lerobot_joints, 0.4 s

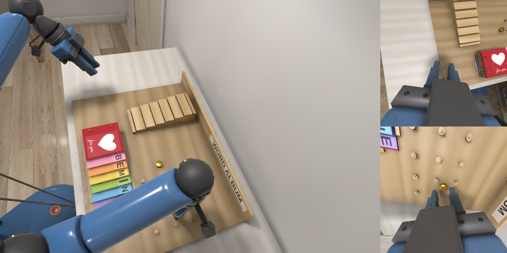R joints -7 22 84 0 -107 -103, 563 -156 56, 0 0 -100, 94 34 0, 30. L joints 38 -8 131 30 -102 -47, 414 342 144, 54 -20 -82, -34 -94 0, 24. Torso joints 683. Base. Camera 444 -284 692, 30 49 -82, 93 -34 14
{"right_j1.pos": -7.0, "right_j2.pos": 22.4, "right_j3.pos": 84.1, "right_j4.pos": 0.1, "right_j5.pos": -106.5, "right_j6.pos": -102.9, "right_grip.pos": 32, "left_j1.pos": 38.4, "left_j2.pos": -7.6, "left_j3.pos": 131.2, "left_j4.pos": 29.7, "left_j5.pos": -101.9, "left_j6.pos": -46.6, "left_grip.pos": 25, "t1.pos": 682.7, "forward.pos": 0.0, "left.pos": 0.0, "turn_left.pos": 0.0}

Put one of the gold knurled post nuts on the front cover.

{"right_j1.pos": -7.0, "right_j2.pos": 21.8, "right_j3.pos": 81.0, "right_j4.pos": 0.1, "right_j5.pos": -102.8, "right_j6.pos": -102.9, "right_grip.pos": 32, "left_j1.pos": 38.4, "left_j2.pos": -7.7, "left_j3.pos": 131.3, "left_j4.pos": 29.7, "left_j5.pos": -101.9, "left_j6.pos": -46.6, "left_grip.pos": 25, "t1.pos": 682.7, "forward.pos": 0.1, "left.pos": -0.1, "turn_left.pos": 0.0}
